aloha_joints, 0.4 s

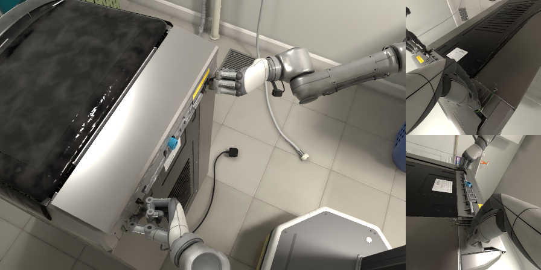R joints 4 38 -38 94 18 21 -44, 622 -219 -6, 96 13 -24, -1 89 46, 0, tips 18 42 123, 19 58 124, 7 47 77, -11 44 69. L joints 34 51 -77 101 -30 -33 -9, 643 168 -7, 96 15 -23, -3 89 46, 0, tips 18 -43 122, 20 -53 121, 7 -49 68, -11 -47 60. Torso joints 821. Base. Camera 454 276 718, 16 -42 -89, -93 -38 2
[0.594, 0.882, -1.337, 1.767, -0.529, -0.568, -0.165, 0.00, 0.018, -0.043, 0.122, 0.020, -0.053, 0.121, 0.007, -0.049, 0.068, -0.011, -0.047, 0.060, 0.072, 0.671, -0.658, 1.649, 0.314, 0.366, -0.776, 0.00, 0.018, 0.042, 0.123, 0.019, 0.058, 0.124, 0.007, 0.047, 0.077, -0.011, 0.044, 0.069, 0.821, 0.000, 0.000, 0.000]

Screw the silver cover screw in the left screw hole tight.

[0.771, 0.853, -1.554, 1.820, -0.324, -0.849, -0.420, 0.00, 0.023, -0.077, 0.102, 0.027, -0.029, 0.102, 0.007, -0.048, 0.068, -0.011, -0.047, 0.060, 0.097, 0.623, -0.690, 1.528, 0.452, 0.634, -0.686, 0.00, 0.019, 0.050, 0.120, 0.020, 0.053, 0.122, 0.007, 0.047, 0.076, -0.011, 0.044, 0.068, 0.820, 0.000, 0.000, 0.000]
